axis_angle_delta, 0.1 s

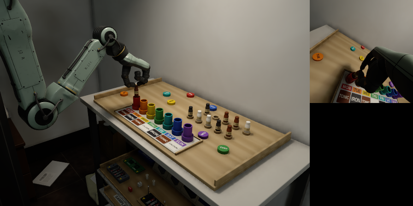R 400 290 120, 1 3 -100, 88 48 3, 1, tips 22 41 129, 25 68 131, 8 54 76, -14 52 67. Base. Camera 485 -733 528, -1 90 -43, 100 1 0

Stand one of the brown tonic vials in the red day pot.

position: 0.0 0.0 -2.0; rotation: 0.84 -0.51 -0.19 0.1; gripper: 0.0; thumb: 0.1 0.6 -0.3; index: 0.1 -0.6 -0.3; middle: 0.0 0.0 0.1; ring: 0.0 -0.1 0.1
base: 0.0 0.0 0.0
